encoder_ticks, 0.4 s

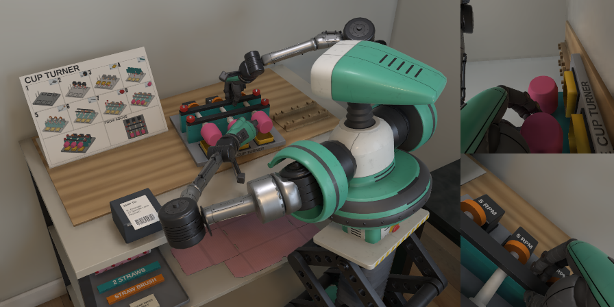R joints 130 25 -121 90 -103 65 -98, 631 -93 105, 1 -2 -100, 97 -24 2, 12, tips 19 37 122, 25 66 127, 7 64 128, -10 43 56, -22 42 51. L joints 79 63 -84 126 89 -4 -72, 494 10 93, 77 -44 -46, 31 89 -34, 49, tips 15 -14 124, 24 -78 125, 5 -79 125, -10 -43 56, -22 -42 51. Torso joints 185. Base. Camera -503 976 1064, 58 -54 -61, -68 -73 -1
3530,2335,674,3077,878,2784,935,12,19,37,122,25,66,127,7,64,128,-10,43,56,-22,42,51,2944,2770,1093,3487,3059,2002,1230,49,15,-14,124,24,-78,125,5,-79,125,-10,-43,56,-22,-42,51,185,0,0,2048

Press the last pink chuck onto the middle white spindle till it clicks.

3530,2336,675,3078,879,2783,933,0,24,83,88,19,32,111,4,36,113,-11,43,56,-21,41,52,2918,2740,1131,3451,3147,1980,1133,35,21,-69,101,21,-48,117,5,-50,115,-11,-42,56,-21,-42,51,185,0,0,2048
